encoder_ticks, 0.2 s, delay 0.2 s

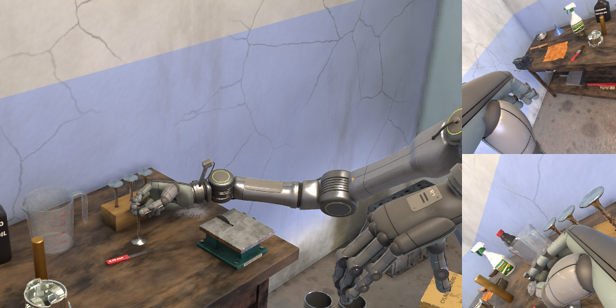R joints 33 31 56 105 -29 9, 873 -393 96, 53 84 -11, 85 -53 0, 4, tips 18 45 148, 28 66 150, 8 67 149, -11 49 71, -26 48 65. L joints 23 135 124 119 -55 37, 442 406 490, 0 0 -100, -100 0 0, 114, tips 18 13 147, 25 -124 148, 5 -124 149, -15 -125 145, -33 -123 122. Torso joints 765. Camera 696 1147 1057, -3 -89 -46, -100 2 4
2425,2400,2683,3240,1718,2153,4,18,45,148,28,66,150,8,67,149,-11,49,71,-26,48,65,2310,3587,3459,3400,1423,2473,114,18,13,147,25,-124,148,5,-124,149,-15,-125,145,-33,-123,122,765

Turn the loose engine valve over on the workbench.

2379,2435,2766,3171,1714,2250,0,18,51,146,27,62,149,7,63,147,-12,49,70,-25,48,65,2312,3586,3460,3400,1422,2474,114,18,13,147,25,-124,148,5,-124,149,-15,-125,145,-33,-123,122,765
